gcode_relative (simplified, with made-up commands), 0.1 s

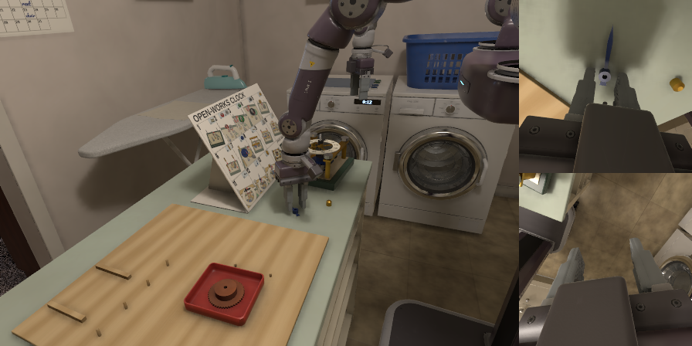R 432 -304 212, 0 0 -100, 60 -80 0, 60. L 478 187 28, 1 0 -100, -74 -67 -1, 27. Base. Camera 208 851 478, 44 -78 -44, -88 -46 -6

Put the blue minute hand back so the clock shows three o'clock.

T2 G91 G1 X0.4 Y0.4 Z-1.9
